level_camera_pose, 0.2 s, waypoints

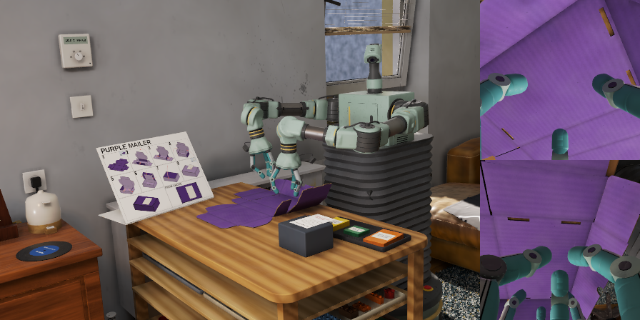R 82 470 2006, 20 97 -9, 96 -18 20, 19, tips 0 -18 146, 15 9 146, -15 8 146. L 155 508 1884, -3 100 8, 54 8 -84, 71, tips 0 43 147, 38 -22 147, -37 -22 146. Base. Camera 1312, -1 20 98, 100 6 0
R521618752520597491596482520019t500500500i500500500m500500500 L539627721497600508554508416071t500500500i500500500m500500500 B500500500

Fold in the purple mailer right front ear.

R520615766531593482594467494009t500506498i493496497m506497497 L538632723500600501556501417071t500501500
